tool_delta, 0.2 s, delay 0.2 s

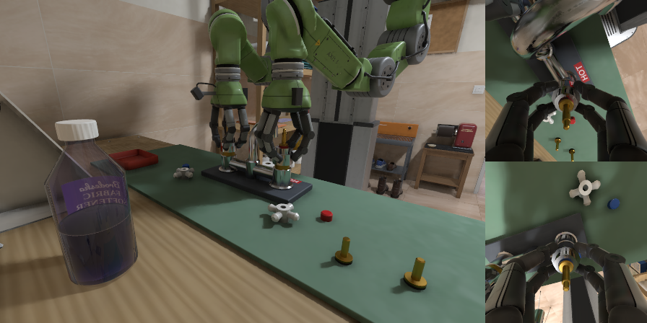R -35 133 584, 0 100 0, -54 0 84, 22, tips 19 -19 145, 18 19 146, -18 17 145, -18 -18 145. L 86 133 478, 0 100 0, 95 0 32, 21, tips 19 18 145, 18 -19 145, -18 -18 145, -18 18 145. Base. Camera 228, 0 30 95, 100 0 0

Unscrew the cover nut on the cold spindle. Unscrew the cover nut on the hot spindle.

R501501499500500415502t500499500i500502500m500501500r500498500 L501500500500500415502t500502500i500498500m500498500r500502500 B500500500
